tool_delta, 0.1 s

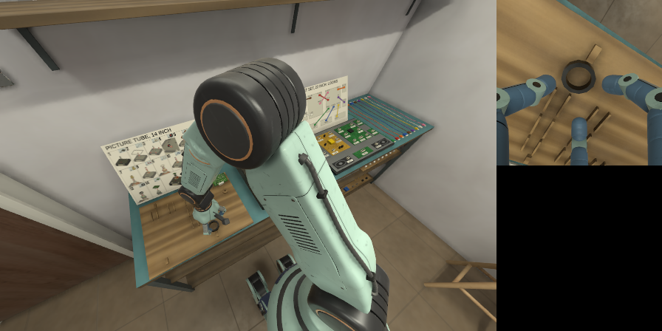R -150 665 252, 1 100 -1, -88 0 -48, 54, tips 0 -35 147, 30 17 146, -30 17 146. Base. Camera 738, 0 77 63, 100 0 0

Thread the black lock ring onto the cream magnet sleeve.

R500499509499500501500t500500500i500500500m500500500
